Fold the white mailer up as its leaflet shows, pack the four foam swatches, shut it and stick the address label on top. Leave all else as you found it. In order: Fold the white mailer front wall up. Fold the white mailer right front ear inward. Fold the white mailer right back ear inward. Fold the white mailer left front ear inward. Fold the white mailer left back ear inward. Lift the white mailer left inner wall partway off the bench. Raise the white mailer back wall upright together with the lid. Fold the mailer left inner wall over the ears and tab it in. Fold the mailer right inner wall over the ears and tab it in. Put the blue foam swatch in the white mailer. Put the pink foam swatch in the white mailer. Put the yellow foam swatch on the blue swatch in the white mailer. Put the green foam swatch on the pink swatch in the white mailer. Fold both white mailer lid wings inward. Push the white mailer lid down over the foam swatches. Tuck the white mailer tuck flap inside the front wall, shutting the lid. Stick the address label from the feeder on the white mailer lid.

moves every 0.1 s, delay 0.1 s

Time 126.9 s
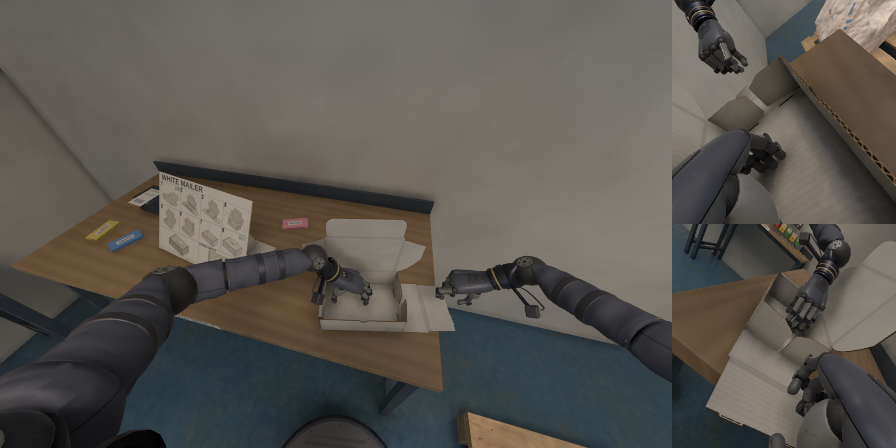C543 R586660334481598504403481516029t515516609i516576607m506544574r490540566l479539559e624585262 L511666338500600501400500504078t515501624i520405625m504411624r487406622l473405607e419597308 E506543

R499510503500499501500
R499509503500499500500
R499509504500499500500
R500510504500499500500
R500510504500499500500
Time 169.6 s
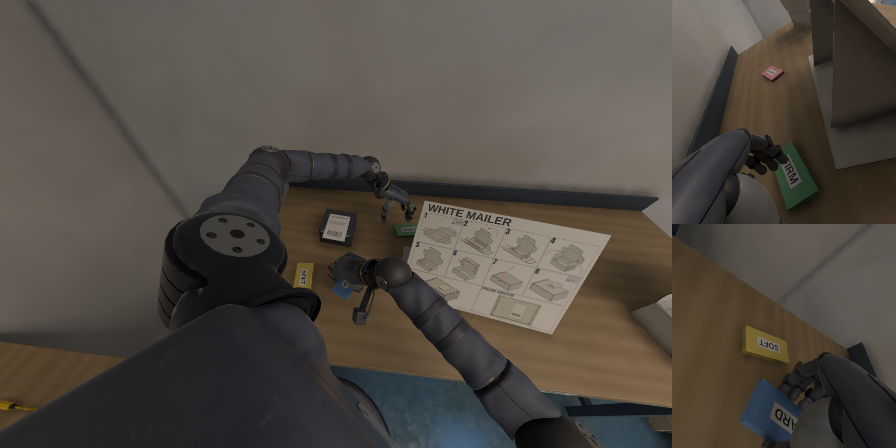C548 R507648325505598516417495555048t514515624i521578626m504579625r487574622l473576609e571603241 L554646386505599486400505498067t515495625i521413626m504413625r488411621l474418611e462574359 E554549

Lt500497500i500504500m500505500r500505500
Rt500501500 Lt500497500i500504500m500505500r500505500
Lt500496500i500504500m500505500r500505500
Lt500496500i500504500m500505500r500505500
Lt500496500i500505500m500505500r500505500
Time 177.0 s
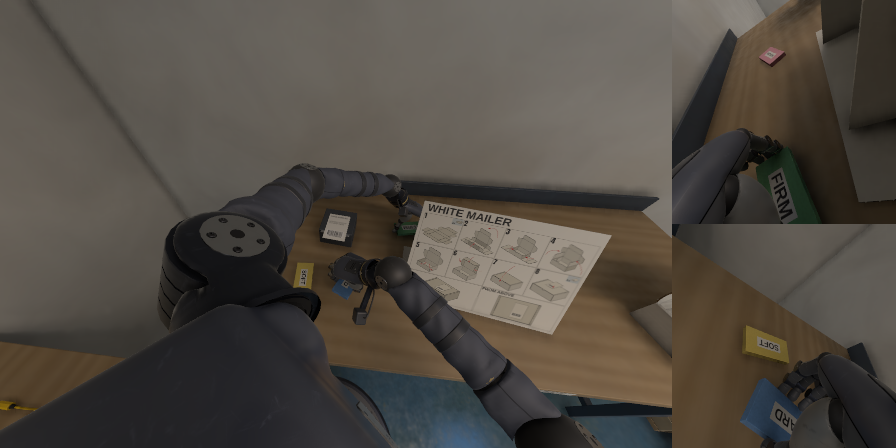C548 R506648325505598516417495555049t515514624i521578625m504579625r487573622l473575609e571603241 L570660386503600493400502492096t515513622i521393624m504394625r488393622l472399604e480582356 E554549

L484484498
L478483498
L474483498r500501500
L472483497t500496502i499506503m500504501l500501501
L473484497t500494502r500501500l500503502
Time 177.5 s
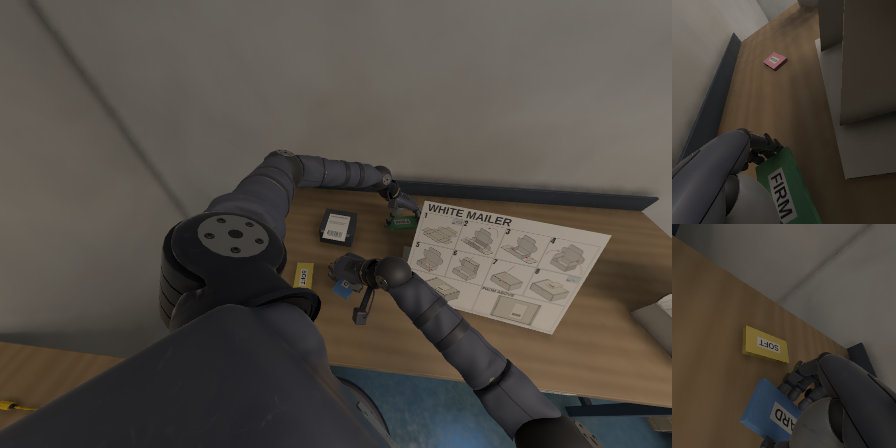C548 R507648325505598516417495555049t515514624i521578625m504579625r487573622l473575609e571603241 L558651385503600493400502492096t515513622i521394624m504394625r488394621l472399604e465575359 E554549

L483490498
L494497499
Lt501492502i500504501r500501500
hold
hold
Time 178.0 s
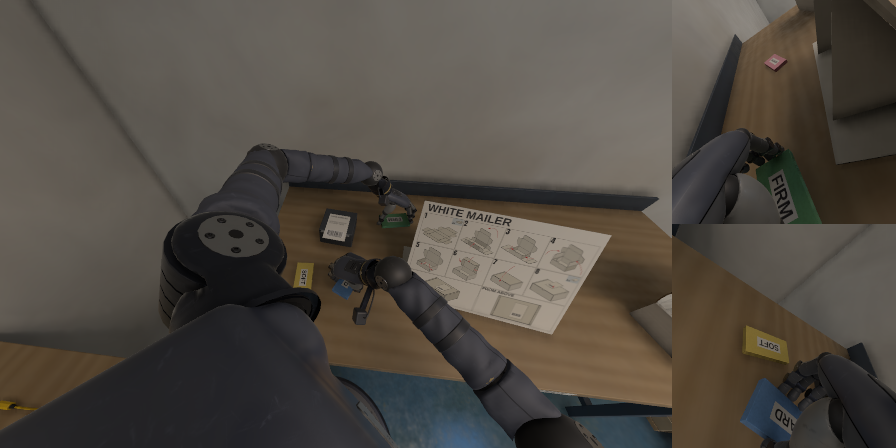C548 R506648325505598516417495555049t515514624i521578625m504579625r487573622l473575609e571603241 L554649385502600493400502492096t515513623i521398625m504397626r488396621l472402606e460573359 E554549

hold
R507482491501502500500 L489482498
R516467481501505500500e528487491 L478467494500501500500t500493502r500501500l500501500
R527472468500509499500e539486480 L471465484501504500500
R533487458499512500500e538497466 L470475472501507500500
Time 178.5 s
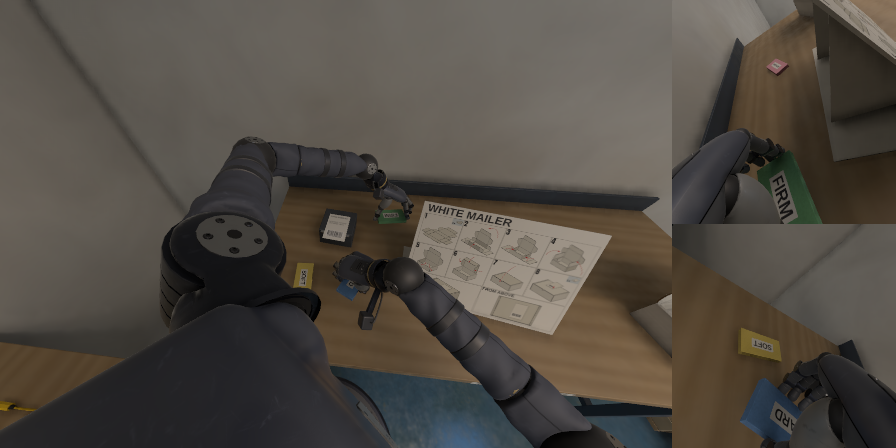C548 R513639317507598517421495561049t515514624i521578625m504579625r487573622l473575609e581600236 L546639382502600493400502494096t515511623i521399626m504397626r488396621l472403606e451566358 E554549

R537496454500514500500 L469485465501508500500
R537498454500514500500 L470492462501509500500
R537497455499514500500 L470495461501510500500
R537498455499514500500e517509445 L471497460501511500500
R538498455499514500500 L474499458501511500500
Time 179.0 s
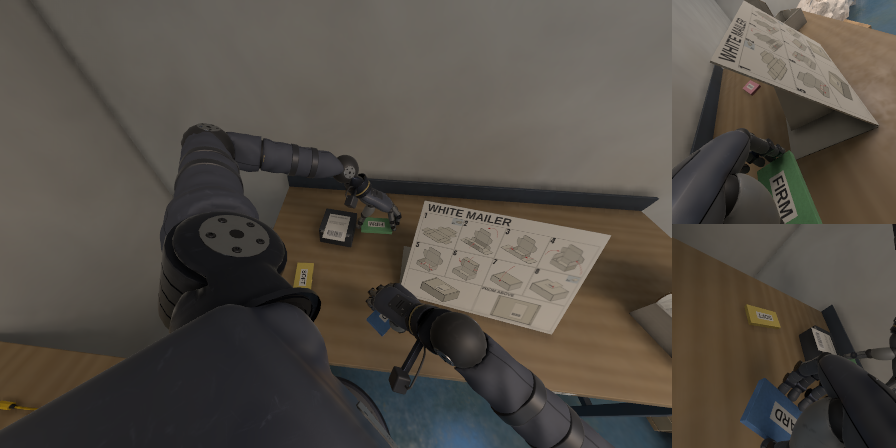C548 R532636293511598515439495579049t515514624i521578625m504579625r487573622l473575609e595603209 L529634362502600496401502512096t515510623i521400626m504397626r488397621l472403606e433558353 E554549

R539498455499515500500 L477501456501511500500
R542499458499517499500 L481505455500511500500
R543500461499520499500 L485508454500510500500
R545500464499522500500 L488510454501510500500
R547500466500523500500 L488510453501510500500t499495502i501500500m500501500r500501500
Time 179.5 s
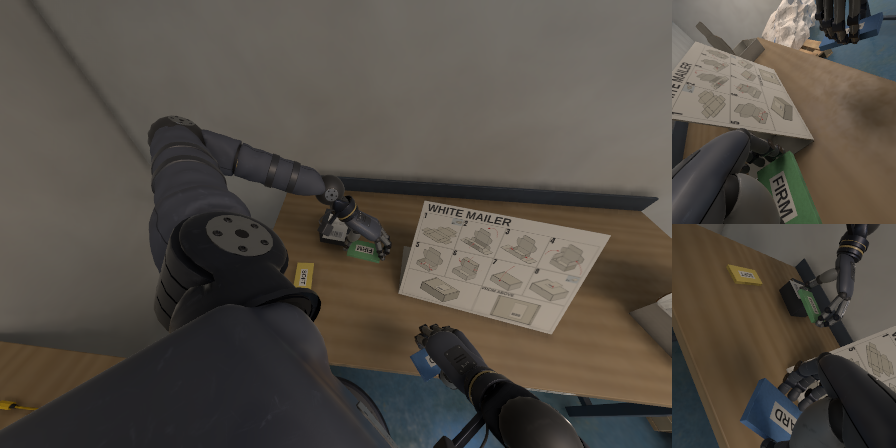C548 R552635272514598510465495594049t515514624i521578625m504579625r487573622l473575609e600602184 L520636341502600497404502529096t515510624i521400626m504397626r488397621l472403606e426554350 E554549

R547500466500524500500 L488510453500510500500
R547500466499524499500 L489510453500510500500
R547500466499524499500 L489511453501511500500
R544500469500523500500 L490510456501510500500r500501500
R527500481500514500500 L494506472500506499500
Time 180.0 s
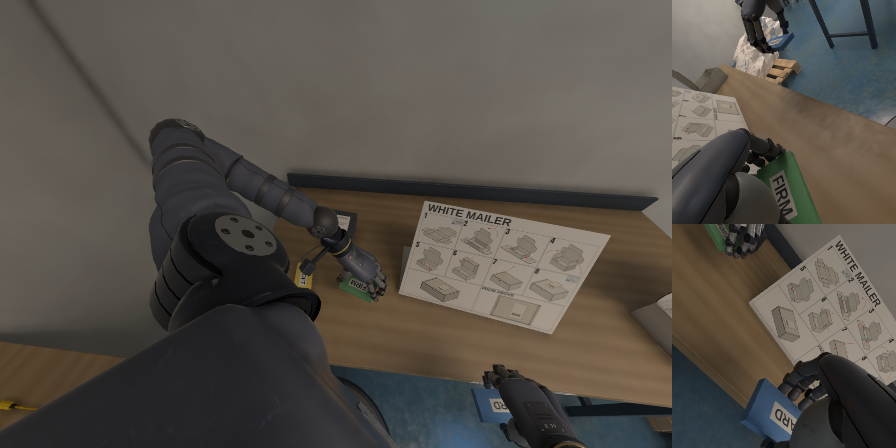C548 R580635252517598503513495599049t515514624i521578625m504579625r487573622l473575609e597592151 L513642313501600499413502548095t514509624i522400626m504398626r488398621l472403606e426556350 E554549

R509500494 L498502490
hold
Lt501497501i499501500r500502500
hold
hold
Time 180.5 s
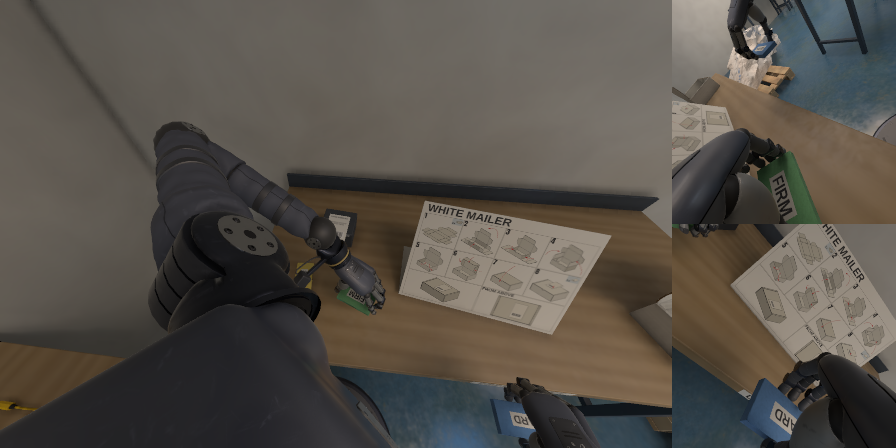C548 R582635250518598502517495598049t515514624i521578625m504579625r487573622l473575609e597591149 L512643311502600499413503550095t515510624i521401626m504398626r488400621l472403606e427556350 E554549

L500497500t500497501i500499500
L500495500t499499500r500499500
R500499500 L500496500t499500500i501498500m500499500r500498500l500499500
hold
hold
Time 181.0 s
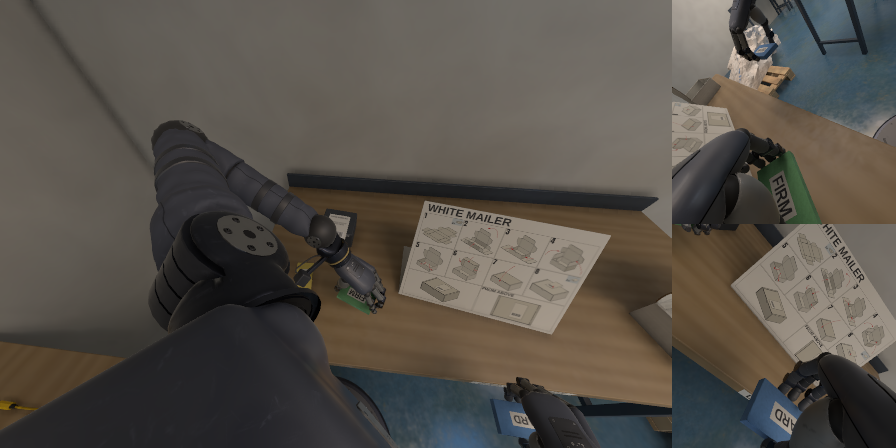C548 R582635250518598502517495598049t515514624i521578625m504579625r487573622l473575609e597590149 L512641311502600499413503550096t514510623i522400626m504398626r488398621l472402606e426556350 E554549

hold
R500499500e502497501 L500499500t501499500i499497499r500502500l500498499
R500494500e502491501 L500493500t501497501i499498500r500503500l500499500e500493500
R500485500e501484501 L500485500t501498501e500485500
R500479500e500480501 L499479500t501497501i500502500m500503500r500504500l501503501e500479500
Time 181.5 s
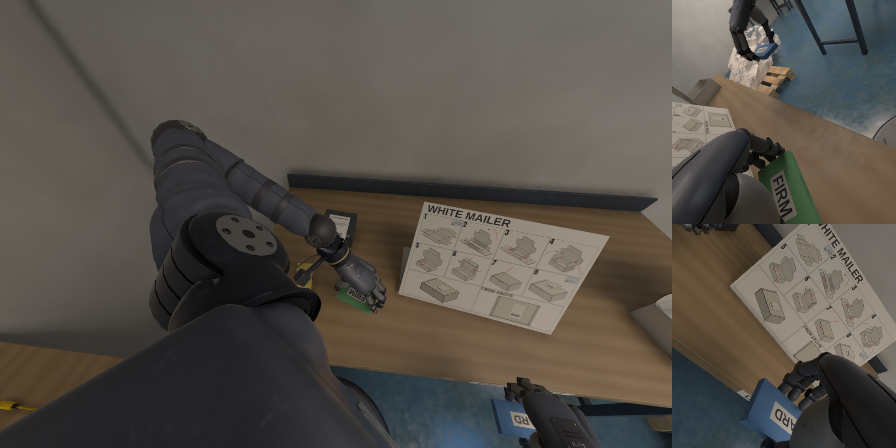C548 R582635250518598502517495598049t515514624i521578625m504579625r487573622l473575609e597590149 L512641311502600499413503550096t515510624i521398625m504397626r488400621l472402606e426555350 E554549

R500479499500501500500e500479500 L499479500r500501500e501479500
R499484500e499483500 L500484500t500498501r500502501e501483501
R500492500 L500492500i500500501
Lt499498500r500501500l499497499
Lr500499500
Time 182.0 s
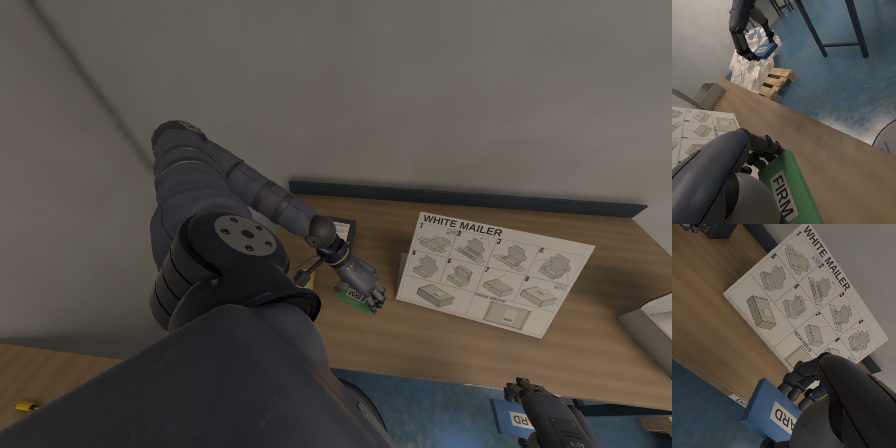C548 R582635250518598501518496598049t515514624i521578625m504579625r487573622l473575609e597590150 L512641311502600499413503550095t515510624i521399625m504400626r488401622l473407608e426556350 E554549

Lt499499500
L500500500r500501500
Lt500499501r500501500 E499500
E486500
Lt501498501 E460500
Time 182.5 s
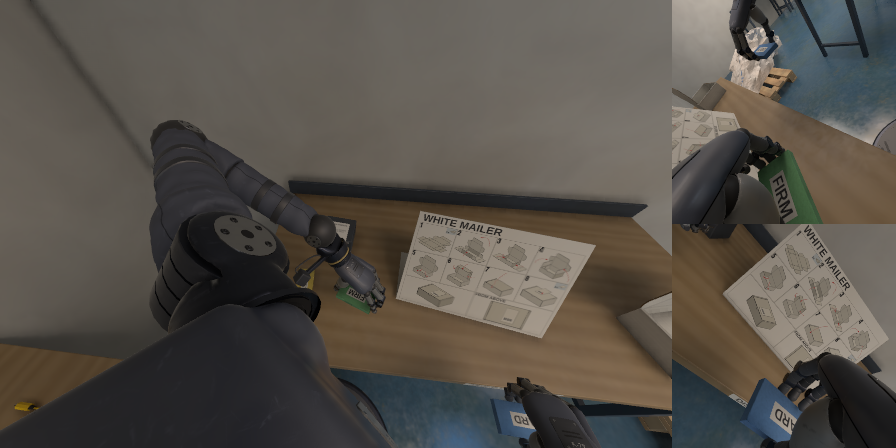C548 R582635251518598502516495599049t515514624i521578625m504579625r487573622l473575609e598590151 L511641311502600499413503549096t515511624i521399626m504400626r488401621l472404607e425555349 E554549

E426500
E394500
E370500
E359500
E361500
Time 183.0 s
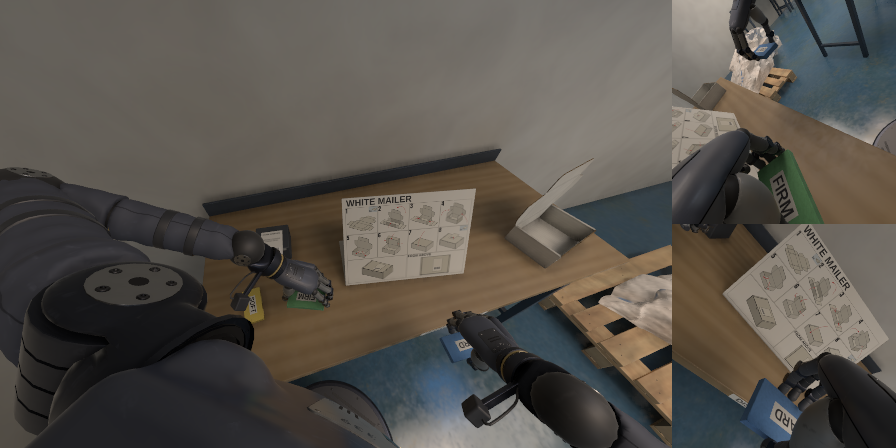C548 R559635292514598510463495593049t515514624i521578625m504579625r487573622l473575609e625590214 L468641306503600500400503497096t516510624i521399626m504400626r488401621l472404607e374556294 E523549

Lt499498501 E377500
E405500
E442500
hold
hold
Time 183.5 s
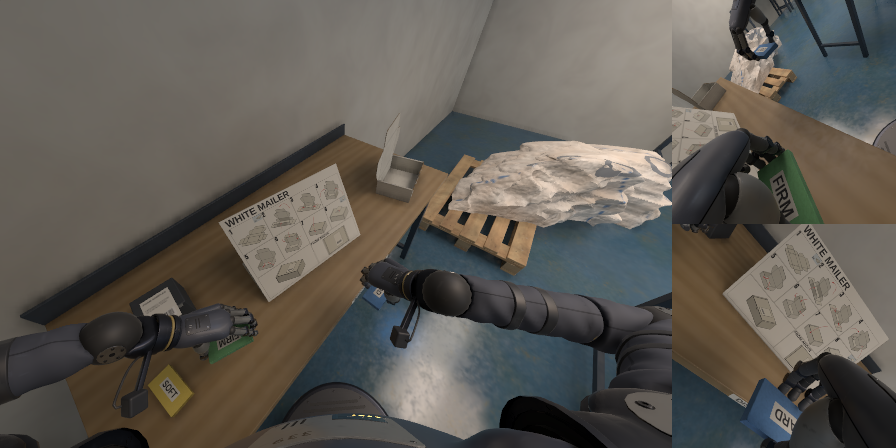C548 R524635313508598516424495565049t515514624i521578625m504579625r487573622l473575609e619590274 L437641284502600501413503451096t515511623i521399626m504400626r488400621l472404607e359556230 E495549

hold
hold
Lt500498501
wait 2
B500500495
B500500485
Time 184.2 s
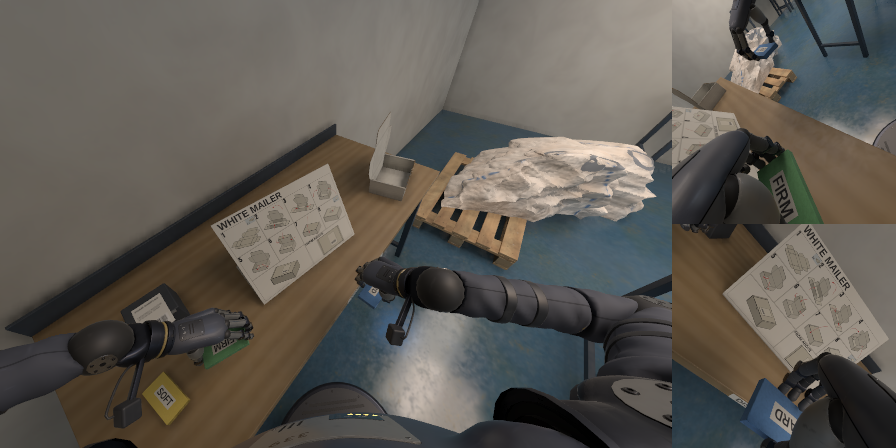C548 R523635313508598516424495564049t515514624i521578625m504579625r487573622l473575609e618590275 L436641283502600501413503450096t515510624i521399626m504400626r488401621l472404607e359555228 E494549

Lt500497501 B500500473
B500500462
L502500501 B500500452
R501500500 B500500442
B500500435
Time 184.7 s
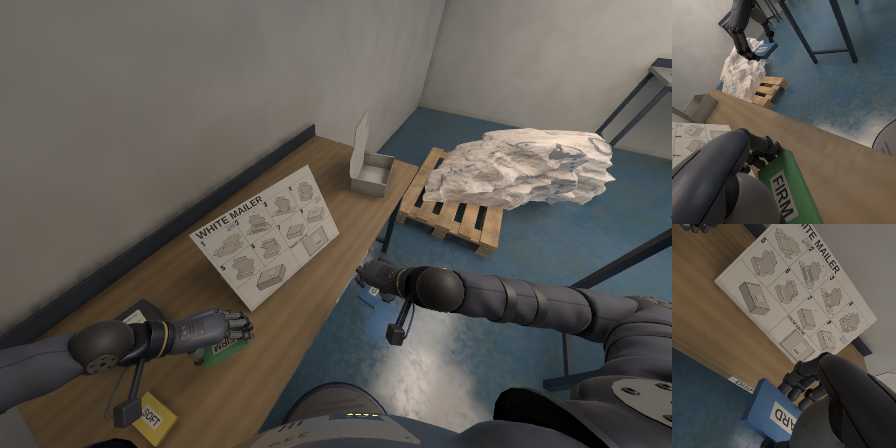C548 R524635313508598516424496564049t515514624i521578625m504579625r487573622l473575609e618590276 L436641283502600501413503450096t515510624i521399626m504400626r488400621l472404607e359556228 E494549

R501500499 Lt500498501 B500500429
B500500425
B500500422
B500500421
B500500422
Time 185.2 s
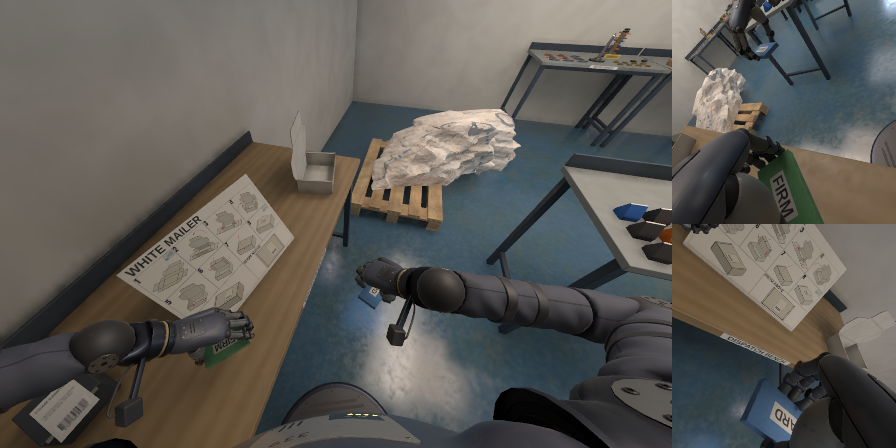C548 R524635313508598516424495564049t515514624i521578625m504579625r487573622l473575609e620590272 L436641283502600501413503450095t515510624i521399626m504400626r488400621l472404607e360556233 E494549

B500500424
B500500428
B500500434
R500500500 B500500442
Lt500499501 B500500451
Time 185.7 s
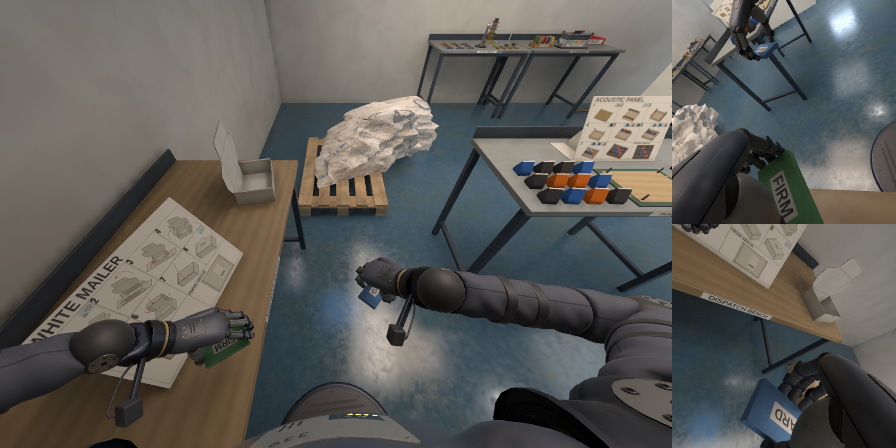C548 R524635313508598516424495564049t515514624i521578625m504579625r487573622l473575609e619590273 L436641283502600501413502450095t515510624i521399626m504400626r488400621l472404607e359556231 E494549

B500500460
B500500471
R499500500 B500500482
L499500499
Lt499498501 B504500499
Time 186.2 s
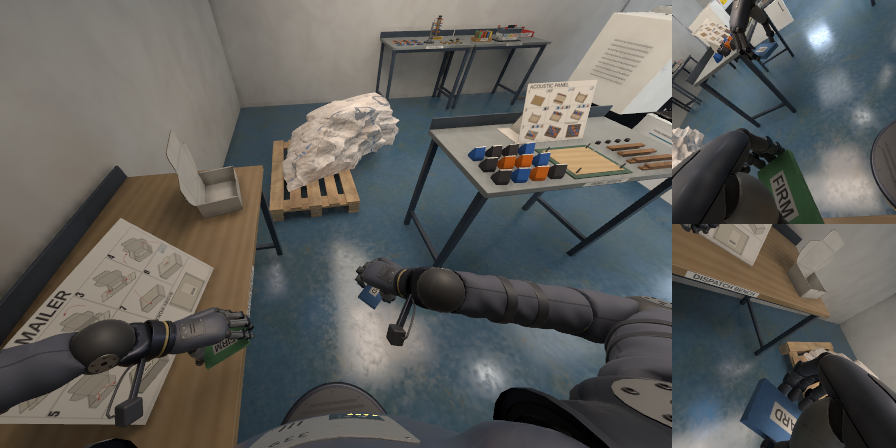C548 R524635313508598516424495564049t515514624i521578625m504579625r487573622l473575609e618590276 L436641283502600501413502450096t516510624i521399626m504400626r488400621l472404607e359556228 E494549

R499499500 Lt499497501 B509500501
Lt499495502i500502501r500501500 B516500501
Lt500496501i500501500 B522500501
L500500502t500497501 B528500500
B534500500
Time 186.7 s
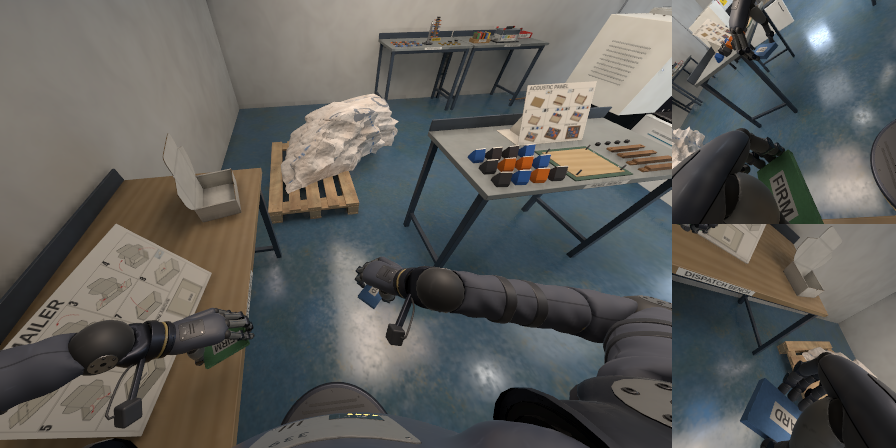C548 R523635313508598516424495564049t515514624i521578625m504579625r487573622l473575609e618590278 L436641283502600501413503450095t515510624i521399626m504400626r488401621l472404607e359556230 E494549

Lt501497501i500499500 B540500500
Lt501497501 B545500500
B549500500
B554500500
B558500500
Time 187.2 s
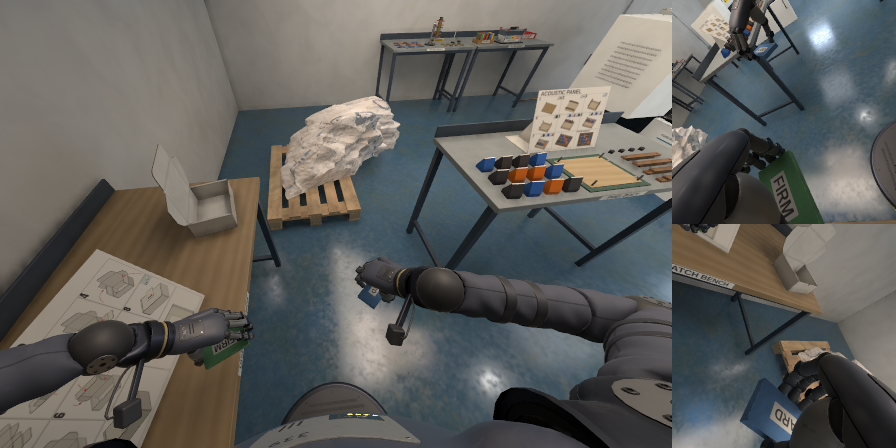C548 R523635313508598516424495564049t515514624i521578625m504579625r487573622l473575609e618590279 L436641283502600501413503450095t516510624i521399626m504400626r488401621l472404607e359555231 E494549

B562500500
Lt499499500 B565500501
B568500501
B570500500
B572500500
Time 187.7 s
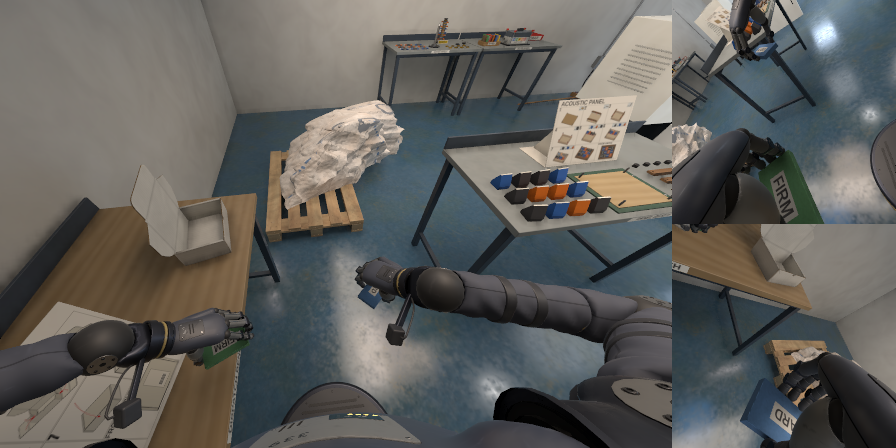C548 R523635313508598516424495564049t515514624i521578625m504579625r487573622l473575609e618590276 L436641283502600501413503450095t515510624i521399626m504400626r488401621l472404607e359556228 E494549

B573500500
B574500500
B574500500
B574500501
B573500501
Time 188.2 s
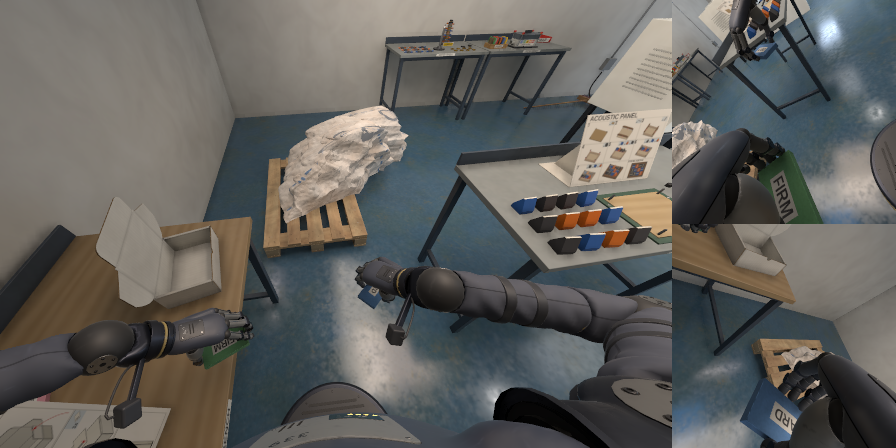C548 R523635313508598516424496564049t515514624i521578625m504579625r487573622l473575609e618590280 L436641283502600501413503450096t515510623i521399626m504400626r488401621l472404607e359555232 E494549

B571500500
B569500500
R500500499 B567500500
B564500500
B560500500
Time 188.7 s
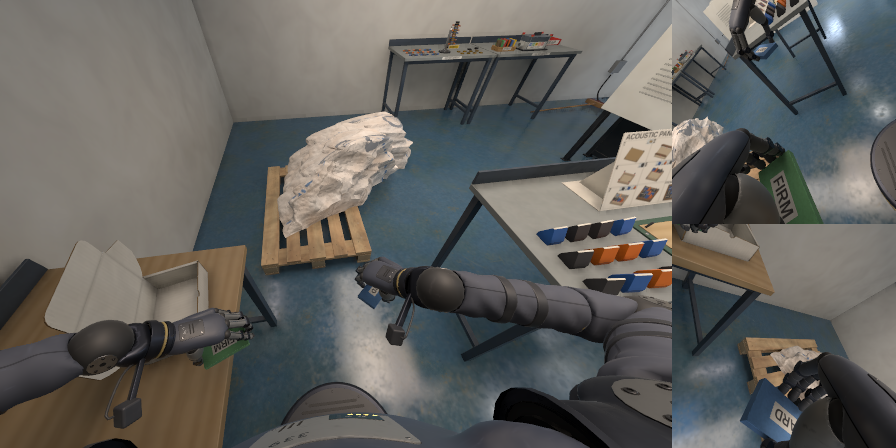C548 R523635313508598516424496564049t515514624i521578625m504579625r487573622l473575609e618590279 L436641283502600501413502450096t515511623i521399626m504400626r488401621l472404607e359556231 E494549

Lt500498501 B556500500
B552500500
B547500500
B542500501
Lt500495501i500502500 B537500501
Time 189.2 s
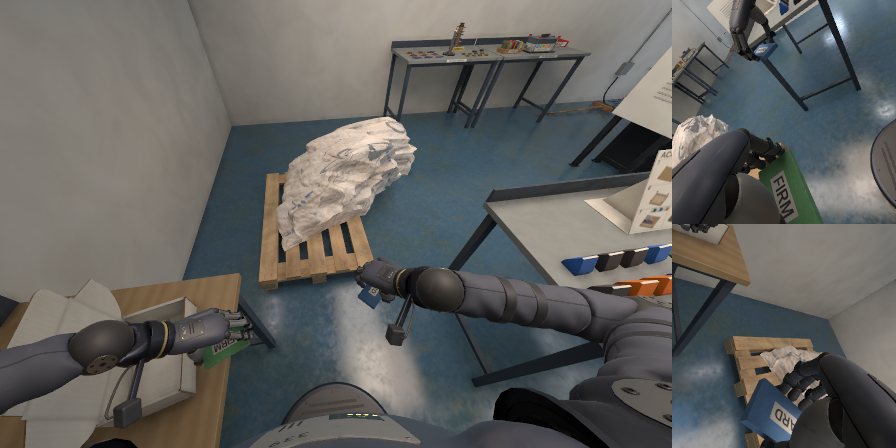C548 R523635313508598516424496564049t515514624i521578625m504579625r487573622l473575609e618590277 L436641283502600501413502450096t515511623i521399626m504400626r488401621l472404607e359555230 E494549

Lt500494502 B531500500
Lr500501500 B525500500
Lt500496502 B519500500
Lt500496501i500499499 B513500500
Lt500497501r500501500 B506500500
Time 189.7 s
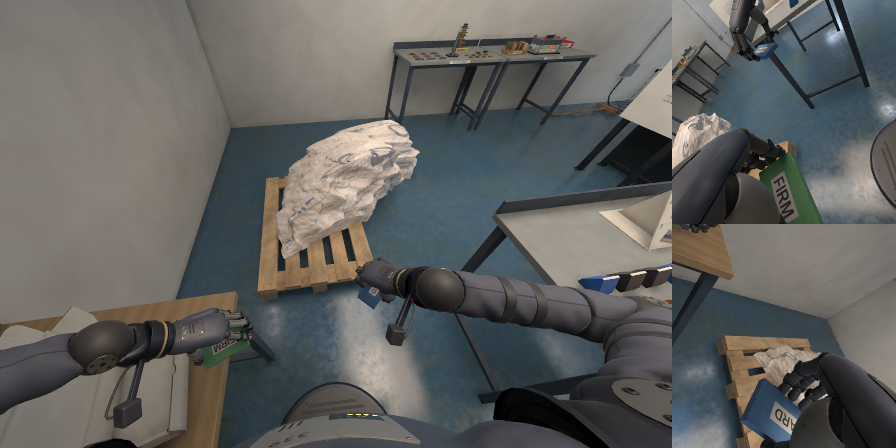C548 R523635313508598516424496564049t515514624i521578625m504579625r487573622l473575609e618590275 L436641283502600501413502450095t515511624i521401626m504400626r488401621l472404607e359555228 E494549

B501500502
B500500508
Lr500501500 B500500517
Lt500498501 B500500526
B500500534
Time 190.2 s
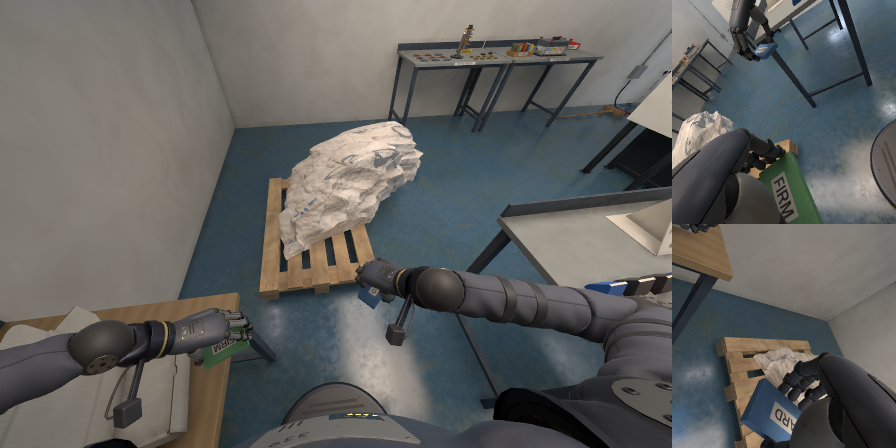C548 R523635313508598516424495564049t515514624i521578625m504579625r487573622l473575609e617590277 L436641283502600501413502450095t515511623i521401626m504400626r488402621l472404607e359556227 E494549

R499500500 L499500500 B500500541
Lt501494502r500502500 B500500548
Lt501493502 B500500555
B500500561
R499500501500499500500 Lt500498501i500496499m500497500r500492501l500493497 B500500567
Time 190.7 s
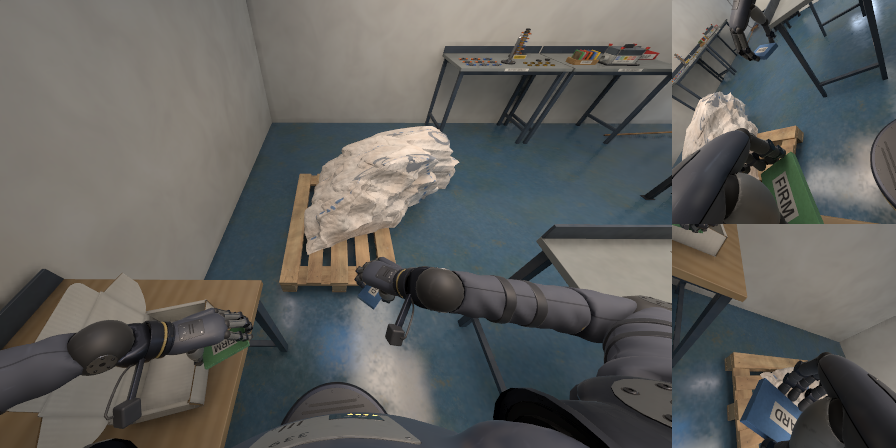C548 R523635313508598516424495564049t515514624i521578625m504579625r487573622l473575609e616590279 L436641283502600501413502450089t516506625i521403627m504400626r488404621l472404607e359555225 E494549

L499500499t499505498i500493498m500496499 B500500572
B500500576
L500500499t500504499m500498500 B500500578
B500500581
B500500583
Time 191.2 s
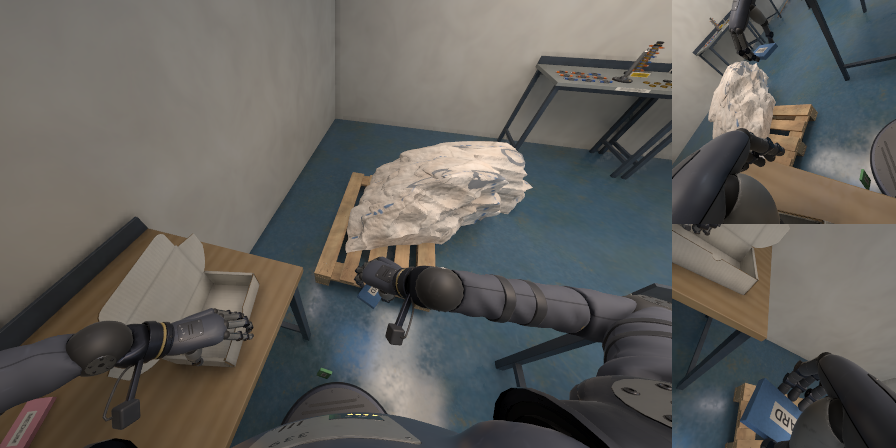C548 R523635313508598516423495564049t515514624i521578625m504579625r487573622l473575609e616590280 L436641283502600501413503450096t515510623i521398625m504396625r488396622l473399604e359555223 E494549

B500500584
B500500583
B500500582
B500500581
B500500578
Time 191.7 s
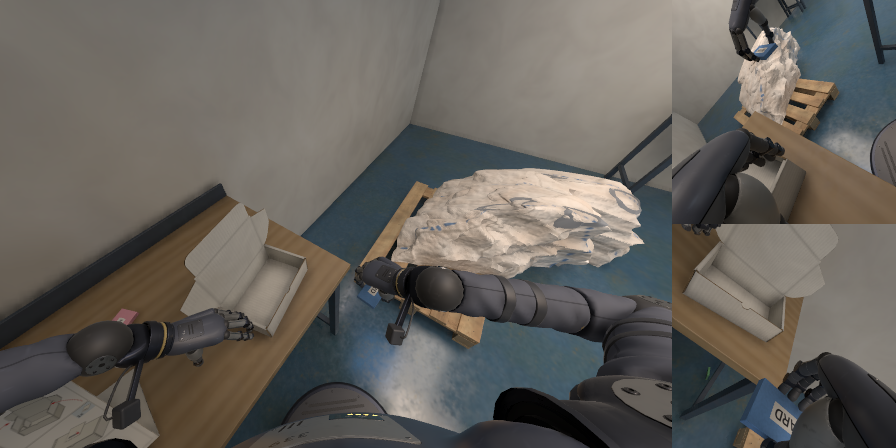C548 R523635313508598516423496564049t515514624i521578625m504579625r487573622l473575609e616590280 L436641283502600501413503450096t515510624i521398625m504396625r488396622l473399604e359555223 E494549

B500500574
B500500569
B500500565
B500500559
B500500552
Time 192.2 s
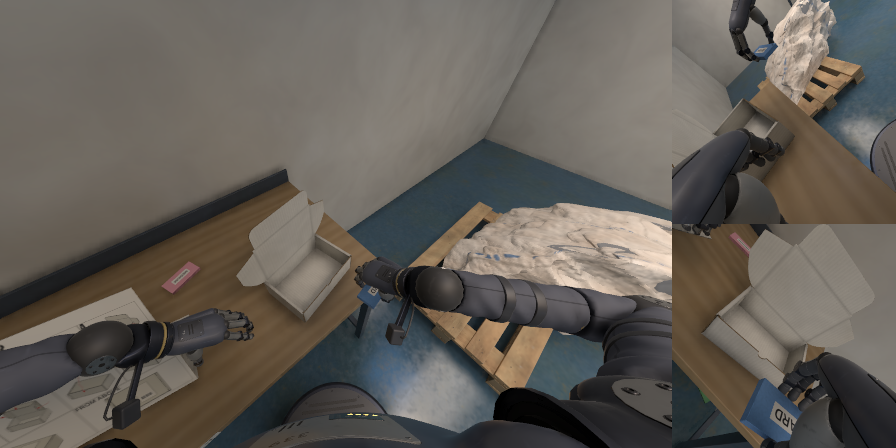C548 R523635313508598516423496564049t515514624i521578625m504579625r487573622l473575609e618590276 L436641283502600501413503450096t515510624i521398625m504396625r488396622l473399604e359555228 E494549

B500500545
B500500538
R501500499 B500500530
L501500501 B500500522
R501500500 B500500514
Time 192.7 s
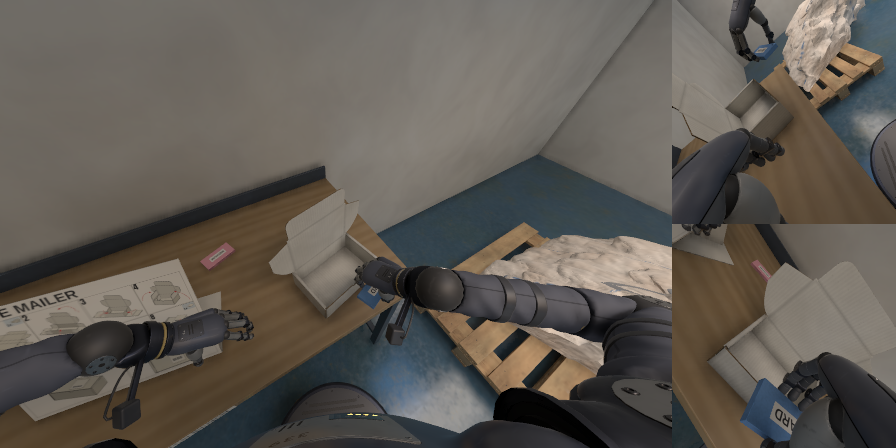C548 R523635313508598516423496564049t515514624i521578625m504579625r487573622l473575609e618590276 L436641283502600501413503450096t515510624i521398625m504396625r488396622l473399604e359555228 E494549

hold
hold
hold
R486509518500503500500 B500500500
R471518537500506500500
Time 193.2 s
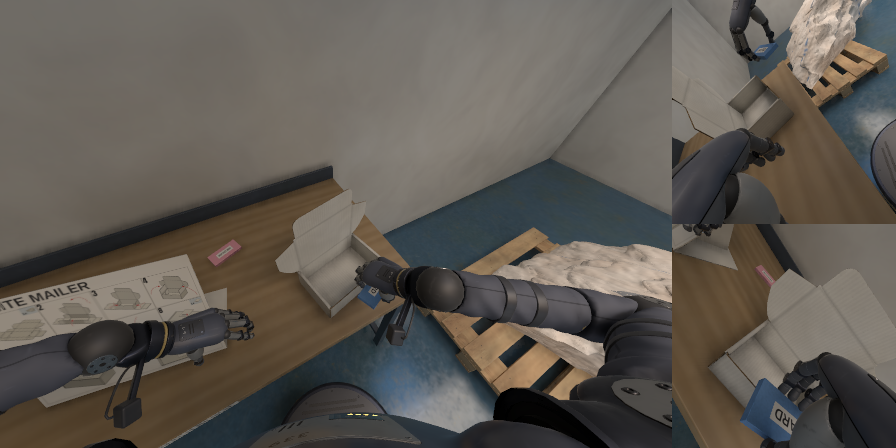C548 R523635314508598516423495564049t515514624i521578625m504579625r487573622l473575609e615592278 L436641283502600501413503450096t515510624i521398625m504396625r488396622l473399604e359556228 E494549

R464521546500508500500
R464522545500508500500
R467526542500508500500
R472533536501507499500e461518515
R482544523e473516504
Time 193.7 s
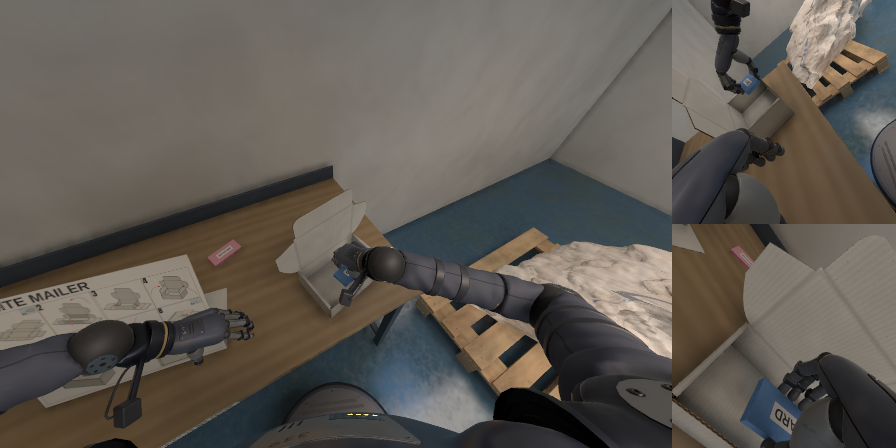C548 R505648337510599514433496574049t515514624i521578625m504579625r487573622l473575609e593605290 L436641283502600501413503450096t515510624i521398625m504396625r488396622l473399604e359555228 E494549

R492551510501502500500e485516493
R499543502
R501529500
R501521499
R500519499
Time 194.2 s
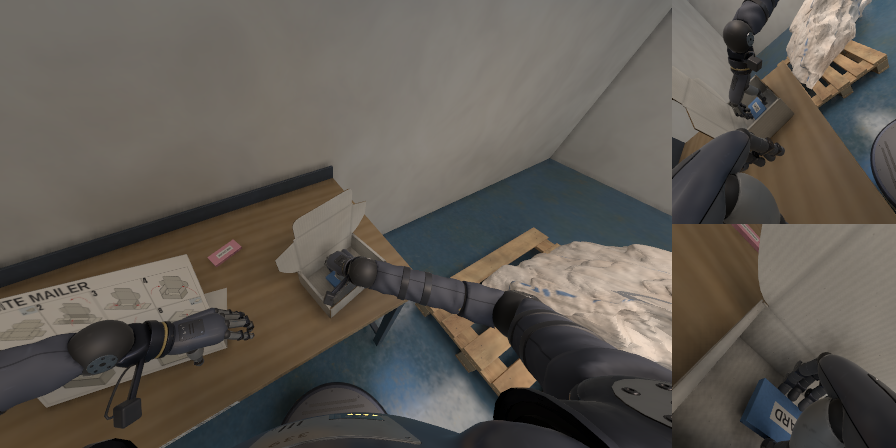C548 R502669341511598514435496576049t515514624i521578625m504579625r487573622l473575609e587612287 L436641283502600501413503450096t515510624i521398625m504396625r488396622l473399604e359555228 E494549

R500512500t500501500i500499500
Rt500499500i500501500m500501500r500501500l500501500
R501500500t500498500i500503500m500503500r500502500l500503500
Rt500496500i500504500m500504500r500504500l500504500
Rt500495500i500505500m500505500r500505500l500505500
